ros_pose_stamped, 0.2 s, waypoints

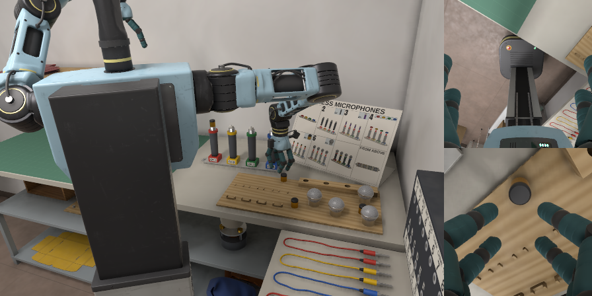R 364 -480 858, 0 1 -100, -93 -36 0, 34, tips 18 -25 131, 19 25 131, -19 25 131, -19 -25 131. L 482 38 1338, 0 0 -100, 0 -100 0, 112, tips 19 66 131, 19 -66 131, -19 -66 131, -19 66 131. Base. Camera -713 -133 1441, 91 -11 -40, -14 -99 -6
right_pose: {position: {x: 0.3644, y: -0.4798, z: 0.8577}, orientation: {x: -0.823, y: 0.567, z: 0.004, w: 0.004}}
right_gripper: {position: 0.0336}
right_thumb: {thumb_x: 0.0185, thumb_y: -0.0249, thumb_z: 0.1309}
right_index: {index_x: 0.0186, index_y: 0.0250, index_z: 0.1310}
right_middle: {middle_x: -0.0186, middle_y: 0.0246, middle_z: 0.1308}
right_ring: {ring_x: -0.0186, ring_y: -0.0249, ring_z: 0.1312}
left_pose: {position: {x: 0.4819, y: 0.0377, z: 1.3384}, orientation: {x: -1.000, y: 0.000, z: 0.001, w: 0.001}}
left_gripper: {position: 0.1117}
left_thumb: {thumb_x: 0.0186, thumb_y: 0.0661, thumb_z: 0.1310}
left_index: {index_x: 0.0186, index_y: -0.0661, index_z: 0.1310}
left_middle: {middle_x: -0.0186, middle_y: -0.0661, middle_z: 0.1310}
left_ring: {ring_x: -0.0186, ring_y: 0.0661, ring_z: 0.1310}
base: {forward: 0.0000, left: 0.0000, turn_left: 0.000}

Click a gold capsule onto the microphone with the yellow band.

right_pose: {position: {x: 0.3616, y: -0.4818, z: 0.8500}, orientation: {x: -0.823, y: 0.567, z: 0.005, w: 0.005}}
right_gripper: {position: 0.0335}
right_index: {index_x: 0.0186, index_y: 0.0248, index_z: 0.1310}
right_middle: {middle_x: -0.0186, middle_y: 0.0244, middle_z: 0.1304}
right_ring: {ring_x: -0.0186, ring_y: -0.0241, ring_z: 0.1305}
left_pose: {position: {x: 0.4821, y: 0.0378, z: 1.3384}, orientation: {x: -1.000, y: 0.000, z: 0.000, w: 0.000}}
